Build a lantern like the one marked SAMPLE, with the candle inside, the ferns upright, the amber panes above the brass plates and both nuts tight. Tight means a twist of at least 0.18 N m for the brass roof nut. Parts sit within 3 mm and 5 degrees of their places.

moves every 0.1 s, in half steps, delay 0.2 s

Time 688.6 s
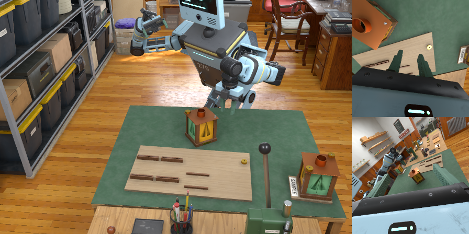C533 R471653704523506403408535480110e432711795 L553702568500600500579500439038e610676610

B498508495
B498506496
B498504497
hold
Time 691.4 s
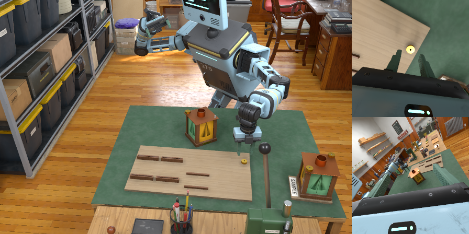C533 R474653704521506402408535482110e436711796 L572742544500600501600500506044e617691606

L503544496
L503544496e504508503
L500536498
L500526500
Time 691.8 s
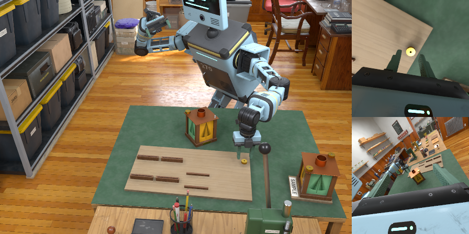C533 R474653704521506403408535482110e436711796 L572749544501600500600499506044e617693606

L500514500
hold
hold
L500500500500500500460
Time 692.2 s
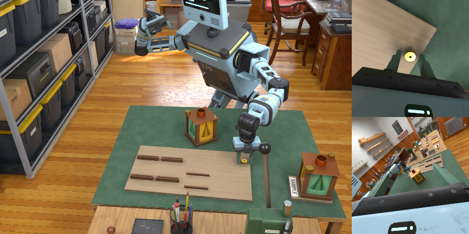C533 R474653704521506403408535482110e436711796 L572754544501600500600499506044e617694606

L500500500500500500460
L500500500500500500460
L500500500500500500470
hold
hold
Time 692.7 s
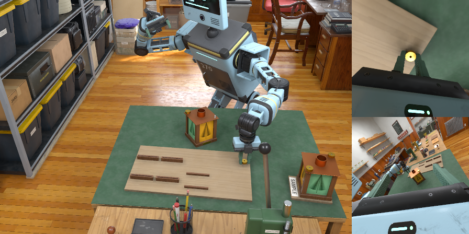C533 R474653704521506402408535482110e436711796 L572754544501600500600499506024e617694606

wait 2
L500474500
L500444500
L500416502
L500402502
L500396502500498500500
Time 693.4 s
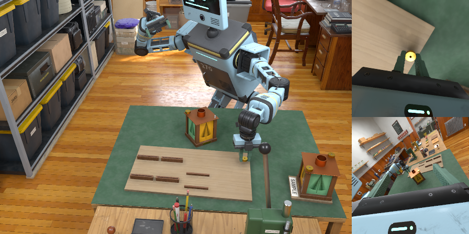C533 R474653704521506402408535482110e436711796 L572746544500600500600500506024e617691606

L499398504500496500500
L496410507500490500500
L493426513500484500500
L492444519502476500500
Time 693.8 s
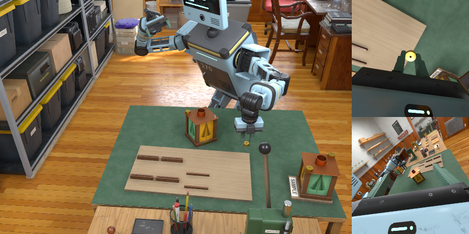C533 R474653704521506402408535482110e436711796 L572724544500600499600500508024e614684606

L489462522502470500500e505480507
L487480524500466500500
L487492526500464500500
L488498528500464500500
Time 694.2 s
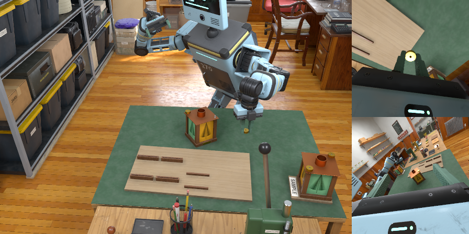C533 R474653704521506403408535482110e436711796 L570713548500600500596500527024e615680607

L488502528500464500500
L486502528502464500500
L487500526502462500500
L487500526500462500500
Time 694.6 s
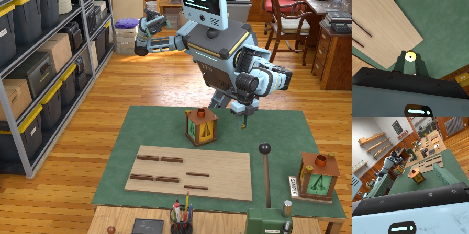C533 R474653704521506403408535482110e436711796 L567713554500600499585500553024e618681608

L486500528500464500500
L486500528500464500500
L486500528500464500500
L486500528500464502500
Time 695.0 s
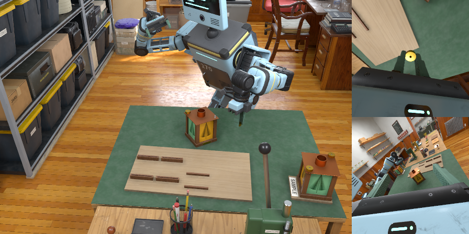C533 R474653704521506403408535482110e436711796 L564713560500600500567500574024e619681608

L486500528502464502500
L486500528502462500500
L487498526500462500500
L487498526500464500500
